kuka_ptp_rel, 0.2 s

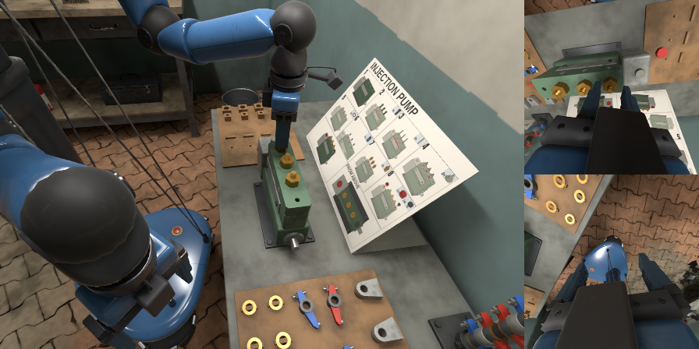R joints 30 -8 121 0 -113 0, 333 -360 182, 0 0 -100, -50 -87 0, 94. L joints -27 20 90 0 -109 -157, 502 2 199, 1 -1 -100, 7 100 0, 38. Torso joints 795. Base. Camera 476 -474 590, -2 67 -74, 100 7 3

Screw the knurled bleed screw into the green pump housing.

R: PTP_REL {A1 -0.06, A2 -0.01, A3 0.04, A4 -0.02, A5 -0.02, A6 0.05}
L: PTP_REL {A1 1.97, A2 -0.66, A3 3.91, A4 0.06, A5 -2.97, A6 3.48}
L: GRIP(35.1)
